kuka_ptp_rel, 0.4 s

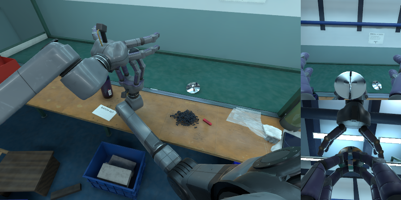R joints 20 0 -11 74 3 87 29, 645 -216 358, -1 2 100, -77 -64 1, 4, tips 22 -13 175, 22 10 175, -22 11 174, -22 -10 174. L joints 67 27 -61 113 -164 38 -36, 650 -220 434, 71 -70 5, -71 -71 0, 151, tips 22 115 156, 22 -115 159, -22 -114 160, -22 115 159. Torso joints 567. Camera 123 -38 640, 64 -34 -69, -47 -88 0

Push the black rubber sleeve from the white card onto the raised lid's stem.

R: GRIP(0.0)
L: PTP_REL {A1 5.50, A2 -0.55, A3 -2.72, A4 -3.16, A5 10.54, A6 3.50, A7 -4.11}
